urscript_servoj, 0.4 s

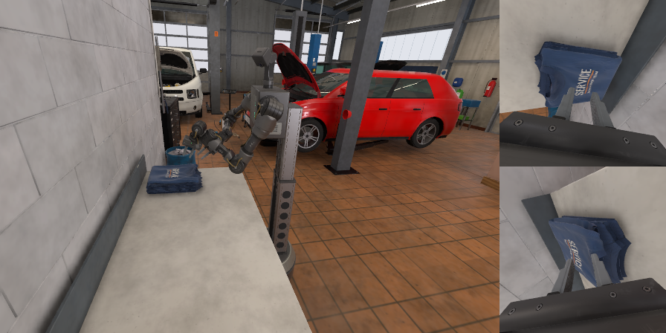R joints 43 46 -99 120 29 -54 -26, 488 -171 161, 75 29 -60, -60 -7 -79, 32. L joints 21 -9 -19 112 6 -108 -72, 548 72 265, 42 -22 -88, 91 10 40, 30. Torso joints 922. Base. Camera 335 1473 805, -12 -91 -40, -99 11 4
servoj([0.7459, 0.8047, -1.7328, 2.0909, 0.5068, -0.9405, -0.4612]) # right
rq_move(180) # right
servoj([0.3720, -0.1603, -0.3260, 1.9562, 0.1129, -1.8769, -1.2560]) # left
rq_move(185) # left
set_torso([0.922])
set_base([0.000, 0.000, 0.0000])

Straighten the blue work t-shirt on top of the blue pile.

servoj([0.5157, 0.6860, -1.7467, 1.8777, 1.0024, -0.6196, -0.8640]) # right
servoj([0.3739, -0.1597, -0.3278, 1.9575, 0.1125, -1.8793, -1.2534]) # left
set_base([0.000, 0.000, 0.0001])
